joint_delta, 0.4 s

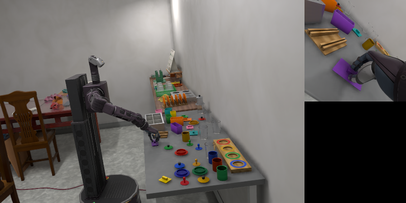R joints 104 69 -135 101 58 -24 44, 505 -328 25, 3 1 -100, 98 18 3, 15, tips 13 24 105, 20 51 106, 6 53 105, -8 34 56, -18 32 50. Torso joints 617. Base. Camera 767 -2028 752, -14 96 -25, 99 11 -11

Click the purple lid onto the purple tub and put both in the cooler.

R493499503498491504508485t500502499i500496500m500491500r500499499l500500500 B500500500
